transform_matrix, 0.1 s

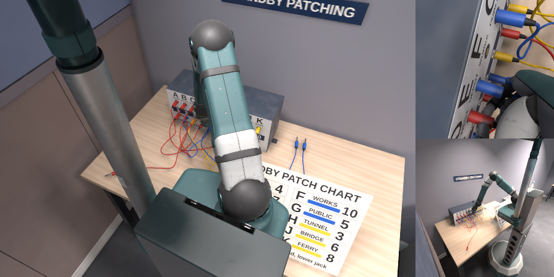R 495 372 135, 52 76 -38, -2 -44 -90, 2, tips 16 34 106, 18 59 108, 6 44 67. Base. Camera -233 -90 963, 56 33 -76, 46 -89 -5
matrix: 0.853 -0.017 0.522 0.495 -0.476 -0.435 0.764 0.372 0.214 -0.900 -0.379 0.135; gripper: 0.002; thumb: 0.016 0.034 0.106; index: 0.018 0.059 0.108; middle: 0.006 0.044 0.067
base: 0.000 0.000 0.000

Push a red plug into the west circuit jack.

matrix: 0.855 -0.010 0.518 0.492 -0.470 -0.436 0.767 0.375 0.218 -0.900 -0.378 0.136; gripper: 0.015; thumb: 0.018 0.025 0.107; index: 0.017 0.069 0.107; middle: 0.006 0.044 0.070
